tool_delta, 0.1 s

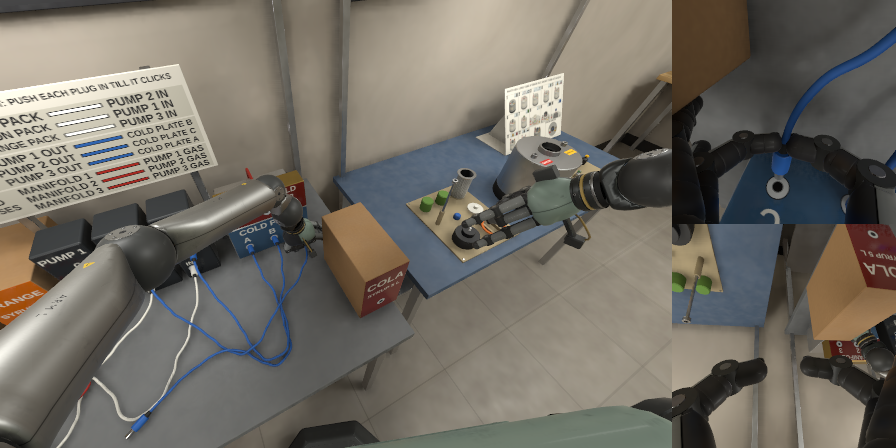R 329 408 403, -45 75 49, -74 0 -68, 25, tips 0 -23 129, 23 101 131, 0 20 130, -23 98 133. L -100 702 536, 9 96 28, -87 21 -44, 2, tips 0 11 128, 23 -76 146, 0 -9 132, -23 -75 146. Base. Camera 740, 0 75 67, 100 0 0

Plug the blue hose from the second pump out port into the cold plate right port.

R500500500500500500499t500500500i500502498m500500500r500504496 L497500500499500498498t500490495i500498499m500517489r500498500 B500500500
